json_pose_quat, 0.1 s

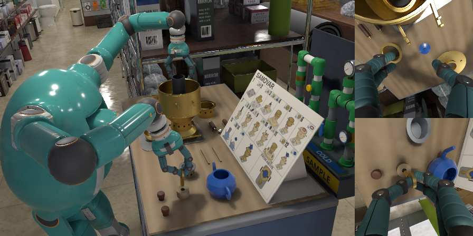R 425 -149 103, 32 12 -94, 88 34 34, 0, tips 0 -8 144, 12 7 146, -12 7 146. L 361 377 212, 0 0 -100, -98 20 0, 69, tips 0 44 145, 12 -43 147, -12 -43 147. Base. Camera 564 -986 727, -15 87 -46, 99 13 -7
{"right": {"position": [0.425, -0.149, 0.103], "rotation": [0.099, 0.556, 0.813, 0.143], "gripper": 0.000, "thumb": [0.000, -0.008, 0.144], "index": [0.012, 0.007, 0.146], "middle": [-0.012, 0.007, 0.146]}, "left": {"position": [0.361, 0.377, 0.212], "rotation": [0.002, -0.631, 0.776, 0.000], "gripper": 0.069, "thumb": [0.000, 0.044, 0.145], "index": [0.012, -0.043, 0.147], "middle": [-0.012, -0.043, 0.147]}, "base": [0.000, 0.000, 0.000]}

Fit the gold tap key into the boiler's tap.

{"right": {"position": [0.425, -0.150, 0.107], "rotation": [0.098, 0.557, 0.813, 0.142], "thumb": [0.000, 0.011, 0.134], "index": [0.012, -0.008, 0.139], "middle": [-0.012, -0.007, 0.139]}, "left": {"position": [0.360, 0.377, 0.212], "gripper": 0.070, "thumb": [0.000, 0.045, 0.145]}}
